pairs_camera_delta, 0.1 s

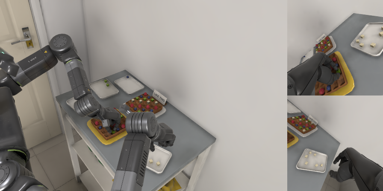R 48 181 816, -7 77 64, 74 -39 55, 12, tips 15 27 125, 15 66 126, 6 44 74, -10 40 66, -22 39 60. L -142 155 1028, -6 77 64, -75 39 -54, 2, tips 15 -34 124, 16 -59 125, 6 -44 74, -10 -40 65, -21 -39 59. Base. Camera 827, 6 -77 -63

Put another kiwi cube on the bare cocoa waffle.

R: position x=+0 y=+0 z=+0 grip=-1 thumb thumb_x=+0 thumb_y=+0 thumb_z=+0 index index_x=+0 index_y=+0 index_z=+0 middle middle_x=+0 middle_y=+0 middle_z=+0 ring ring_x=+0 ring_y=+0 ring_z=+0 little little_x=+0 little_y=+0 little_z=+0 | L: position x=+1 y=-3 z=-1 grip=+7 thumb thumb_x=+0 thumb_y=+4 thumb_z=+0 index index_x=-1 index_y=-7 index_z=+0 middle middle_x=+0 middle_y=+0 middle_z=+0 ring ring_x=+0 ring_y=+0 ring_z=+1 little little_x=+0 little_y=+0 little_z=+1 | base forward=+0 left=+0 turn_left=+0.0
